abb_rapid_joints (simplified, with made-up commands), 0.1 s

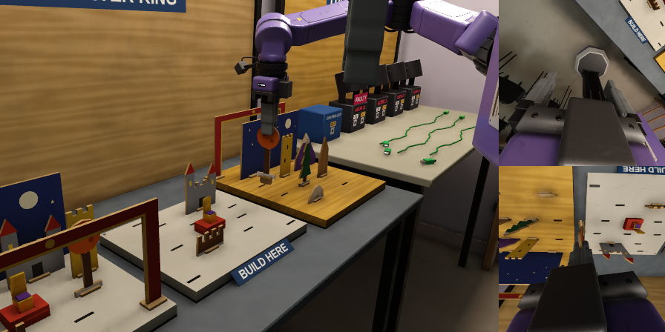R joints 121 54 52 97 79 91 25, 524 -302 1037, 0 0 -100, 29 96 0, 4. L joints 151 57 62 119 88 120 -164, 369 210 1241, 0 0 -100, 0 -100 0, 94. Torso joints 821. Base. Camera 395 660 1283, 17 -93 -33, -98 -19 4
T_ROB_R: MoveAbsJ [120.8,54.2,52.1,97.4,79.0,91.1,25.0], v10, fine, tool0;
T_ROB_R: g_MoveTo 3.5;
T_ROB_L: MoveAbsJ [151.2,56.5,61.8,119.3,88.0,120.2,-164.0], v10, fine, tool0;
T_ROB_L: g_MoveTo 94.0;
Set_torso [820.7];
Set_base [0.0,0.0,0.0];

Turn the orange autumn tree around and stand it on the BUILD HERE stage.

T_ROB_R: MoveAbsJ [119.1,52.6,53.7,96.2,79.0,91.2,14.8], v80, fine, tool0;
T_ROB_R: g_MoveTo 0.0;
T_ROB_L: MoveAbsJ [151.3,56.5,61.8,119.2,88.1,120.3,-164.1], v10, fine, tool0;
Set_torso [819.8];
